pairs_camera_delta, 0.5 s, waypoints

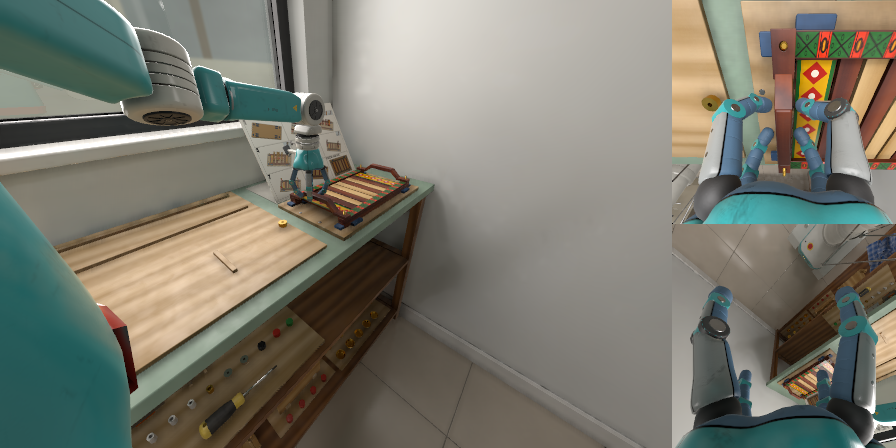R 291 -130 88, 0 85 53, -74 -35 57, 126, tips 0 -73 123, 72 0 123, 0 72 123, -72 0 123. L -73 -87 638, -1 85 52, -6 -52 85, 39, tips 0 26 123, 26 0 123, 0 -26 123, -26 0 123. Base. Head 42 32. Camera 330, 0 -85 -53

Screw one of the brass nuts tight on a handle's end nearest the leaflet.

R: position x=+0 y=+0 z=+0 rotation rx=+0.0 ry=+0.0 rz=+0.0 | L: position x=-3 y=-15 z=-13 rotation rx=-0.1 ry=-4.3 rz=-2.6 grip=+1 thumb thumb_x=+0 thumb_y=+0 thumb_z=+0 index index_x=+0 index_y=+0 index_z=+0 middle middle_x=+0 middle_y=+1 middle_z=+0 ring ring_x=+0 ring_y=+0 ring_z=+0 | base forward=+0 left=+0 turn_left=+0.0
